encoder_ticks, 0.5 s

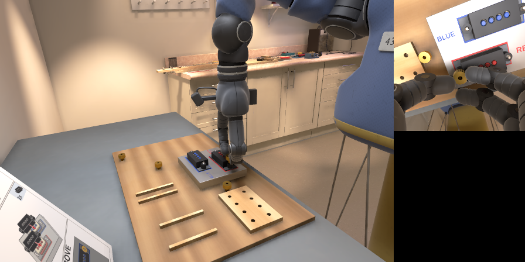R joints 120 32 -118 138 -64 9 -59, 515 -117 59, 0 0 -100, -32 -95 0, 5, tips 0 -16 159, 15 16 161, -15 6 158. Torso joints 608. Camera 749 333 319, -30 -89 -36, -94 34 -6
3415,2410,703,3615,1316,2148,1371,5,0,-16,159,15,16,161,-15,6,158,608

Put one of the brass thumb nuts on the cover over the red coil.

3401,2409,718,3603,1303,2151,1991,0,0,-13,157,15,9,157,-15,6,158,608
